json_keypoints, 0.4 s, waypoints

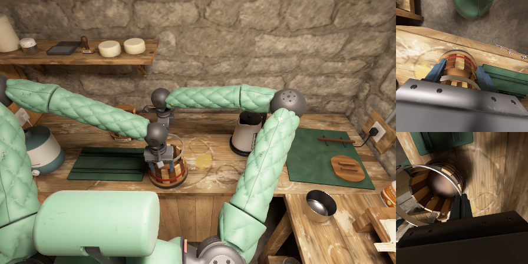R 687 -61 1112, 0 0 -100, 100 -5 0, 2. L 484 -51 1099, 0 0 -100, 5 100 0, 70. Base. Camera -91 -176 1873, 71 -4 -70, -5 -100 0
{"right": {"points": [686.9, -61.5, 1231.5, 675.8, -60.6, 1111.5, 698.2, -61.7, 1111.5]}, "left": {"points": [483.9, -50.9, 1218.7, 485.9, -5.8, 1098.7, 481.4, -96.1, 1098.7]}, "base": [0.0, 0.0, 0.000]}

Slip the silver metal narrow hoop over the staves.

{"right": {"points": [686.0, -62.2, 1224.7, 675.6, -61.3, 1104.7, 696.0, -62.5, 1104.7]}, "left": {"points": [490.5, -51.4, 1219.5, 492.8, -6.1, 1099.5, 488.2, -96.5, 1099.5]}}
